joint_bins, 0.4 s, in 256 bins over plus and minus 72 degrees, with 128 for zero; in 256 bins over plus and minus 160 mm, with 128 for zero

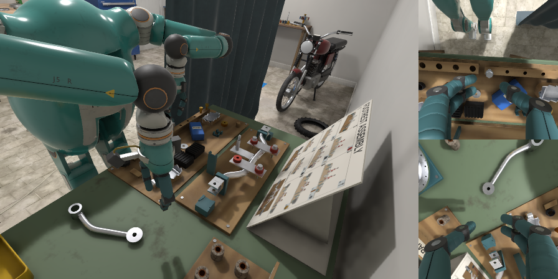R joints 106 56 -92 88 105 -78 -102, 521 -173 968, 0 1 -100, -90 44 1, 43, tips 0 -31 146, 12 29 146, -12 29 147. L joints 71 60 -55 141 86 -96 4, 287 148 934, 0 -3 -100, -1 100 -3, 40, tips 0 29 145, 12 -28 146, -12 -28 146. Torso joints 472. Base. Camera 762 -406 1346, -41 71 -57, 83 55 9

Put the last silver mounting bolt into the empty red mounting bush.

128 128 128 128 128 128 128 87 128 128 128 128 128 128 128 128 128 118 130 124 130 117 135 124 57 128 124 128 128 132 128 128 132 128 128 128 128 128
